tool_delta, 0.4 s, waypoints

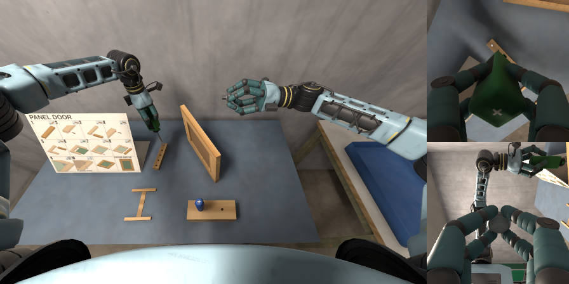R 53 293 362, -100 -1 -1, -1 100 0, 2, tips 19 -7 130, 19 11 129, -19 12 130, -19 -8 130. L -262 461 443, 1 100 -1, 62 -2 -79, 18, tips 19 16 130, 19 -18 130, -19 -18 130, -19 18 130. Base. Head 0 55. Camera 719, 0 82 57, 100 0 0

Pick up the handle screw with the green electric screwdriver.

R499500500500500500498t499505498i502490496m502490497r502510496 L497482530502500490485t499476488i501538475m501539475r501461475 B500500500 E501500
